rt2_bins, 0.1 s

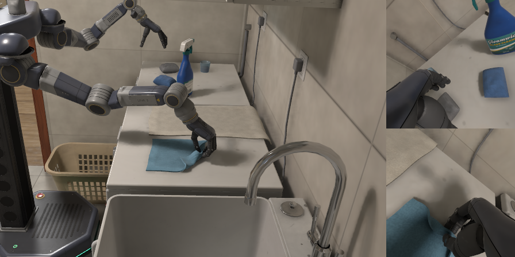R 729 -323 25, -8 1 -100, 99 -8 -8, 6, tips 16 39 122, 21 60 125, 4 61 125, -13 58 122, -28 59 110. L 515 446 178, 0 0 -100, -100 0 0, 96, tips 15 12 123, 21 -106 124, 4 -106 125, -13 -107 122, -28 -104 102. Camera 620 -1495 744, 6 88 -47, 100 -4 5

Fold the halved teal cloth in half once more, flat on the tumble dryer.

0 128 128 128 128 128 128 132 128 126 128 128 130 128 128 130 128 128 128 128 128 128 128 128 128 128 128 128 128 0 128 128 128 128 128 128 128 128 128 128 128 128 128 128 128
